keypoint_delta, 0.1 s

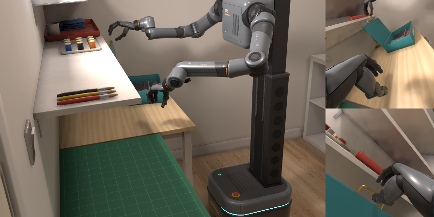R -315 407 2182, -72 69 -7, -68 -73 -6, 33, tips 17 22 124, 26 71 125, 6 72 125, -15 71 121. L -58 663 1706, -18 97 18, 69 26 -68, 40, tips 17 -18 124, 26 -75 125, 6 -75 124, -15 -76 121. Base. Camera 1581, -2 38 93, 100 6 0

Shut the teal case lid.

R494505500497497499503504500t500501500i500499500m500498500r500498500 L500500500503501497496499503t500501500i500500500m500500500r500500500 B500500500
